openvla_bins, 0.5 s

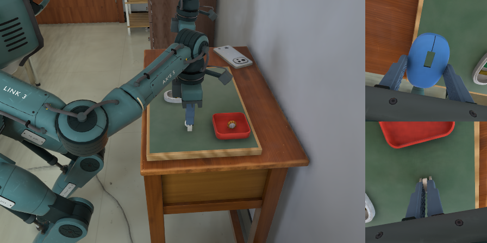R 19 -8 835, 0 78 62, 7 62 -78, 6. L -5 -224 1048, -14 78 61, 8 62 -78, 59. Base. Camera 570, 0 -78 -62

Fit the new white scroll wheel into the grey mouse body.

128 98 123 128 128 128 13 128 128 128 128 128 128 109 128 128 128
